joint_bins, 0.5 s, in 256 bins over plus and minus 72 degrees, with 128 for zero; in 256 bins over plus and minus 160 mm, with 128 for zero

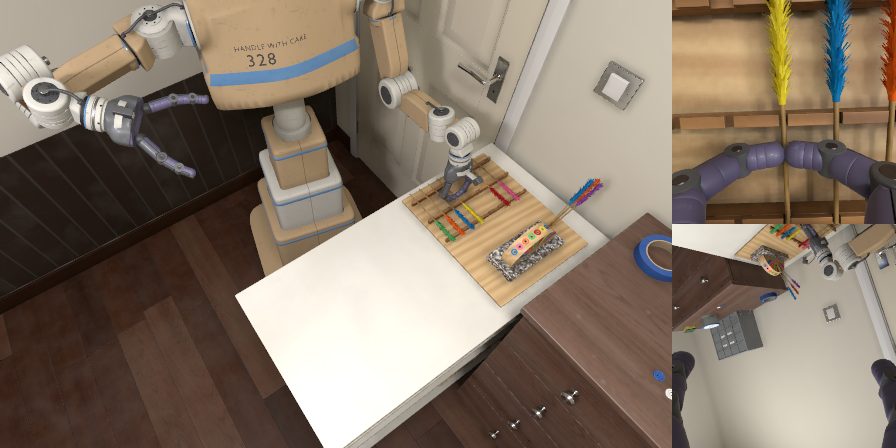R joints 74 67 -29 103 -73 39 6, 404 -251 491, 28 88 -37, -85 41 33, 126, tips 0 -74 146, 0 74 147. L joints 16 4 10 89 7 -95 86, 430 375 19, 17 4 -98, 24 -97 0, 0, tips 0 8 130, 0 -7 131. Torso joints 586. Base. Camera 1042 -173 1062, -52 15 -84, 33 94 -4

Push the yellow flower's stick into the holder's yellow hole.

128 128 128 128 128 128 128 255 128 128 128 128 128 128 129 129 127 132 128 123 128 0 128 127 128 128 129 127 128 128 128 128
